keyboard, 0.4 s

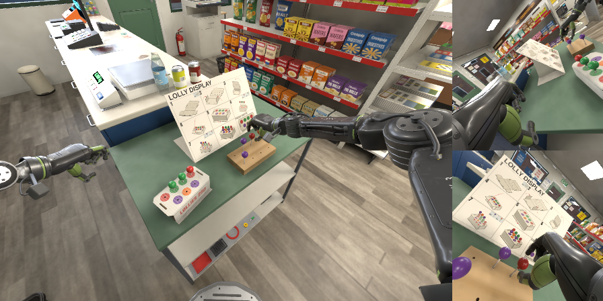R 116 501 581, -22 93 29, -55 -37 75, 24, tips 14 20 125, 15 74 125, 6 44 74, -10 41 66, -21 39 59. L -405 456 364, 18 93 33, -44 37 -82, 28, tips 16 -17 107, 16 -77 108, 6 -44 74, -10 -41 66, -22 -39 59. Base. Camera 1382, 0 72 69, 100 0 0

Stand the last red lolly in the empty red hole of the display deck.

R> a2 f6 w2
